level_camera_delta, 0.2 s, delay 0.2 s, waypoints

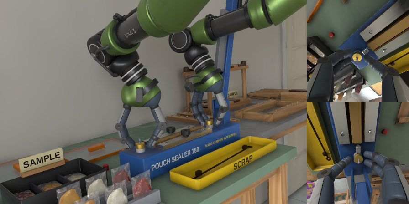R 143 214 888, 1 99 14, -70 -9 71, 28, tips 0 -23 146, 12 22 146, -12 22 147. L -48 214 719, -9 100 1, 99 9 -6, 28, tips 0 23 145, 12 -22 147, -12 -22 147. Base. Camera 292, -1 17 99, 100 9 0

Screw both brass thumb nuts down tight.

R499500500500502500495t500505499i500497500m500496500 L499500500500500500496t500497500i500505499m500504500 B500500500
